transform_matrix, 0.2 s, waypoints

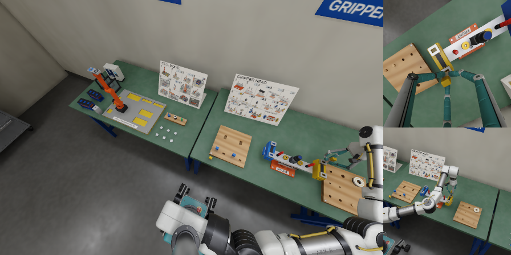R 613 -587 193, 0 0 -100, 87 50 0, 12, tips 0 -12 199, 10 6 200, -12 7 199. Base. Camera 114 15 972, 43 20 -88, 41 -91 -1
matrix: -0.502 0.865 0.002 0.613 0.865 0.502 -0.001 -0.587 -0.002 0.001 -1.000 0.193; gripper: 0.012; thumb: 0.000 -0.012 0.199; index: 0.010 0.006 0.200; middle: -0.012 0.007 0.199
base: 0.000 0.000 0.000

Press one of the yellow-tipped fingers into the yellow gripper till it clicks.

matrix: -0.502 0.865 0.002 0.613 0.865 0.502 -0.001 -0.587 -0.002 0.001 -1.000 0.194; gripper: 0.000; thumb: 0.000 -0.007 0.198; index: 0.003 0.002 0.197; middle: -0.004 0.002 0.196
